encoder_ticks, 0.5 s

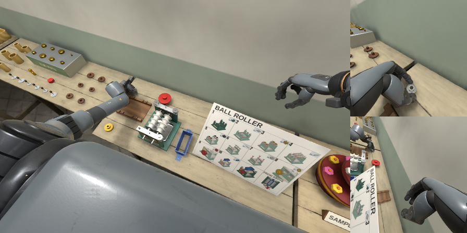R joints 18 64 -14 129 67 -71 9, 521 -216 1149, 1 -1 -100, 78 62 0, 21, tips 17 28 123, 25 66 125, 6 65 125, -13 40 67. L joints 10 44 -30 59 13 -23 105, 589 507 815, 41 -33 -85, -49 -87 10, 12, tips 17 -26 124, 25 -66 126, 6 -44 75, -13 -40 67. Torso joints 810. Base. Head 22 60. Camera 111 24 1548, 46 18 -87, 37 -93 0
2253,2781,1884,3511,2810,1235,2156,21,17,28,123,25,66,125,6,65,125,-13,40,67,2166,2549,1706,2715,2199,1790,3243,12,17,-26,124,25,-66,126,6,-44,75,-13,-40,67,810,0,0,2048,2295,2733

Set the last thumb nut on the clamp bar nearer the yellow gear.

2255,2780,1883,3510,2809,1234,2156,21,17,28,123,25,66,125,6,65,125,-13,40,66,2169,2549,1703,2711,2203,1791,3240,0,18,-34,122,24,-57,122,6,-44,70,-13,-40,62,810,0,0,2048,2295,2733
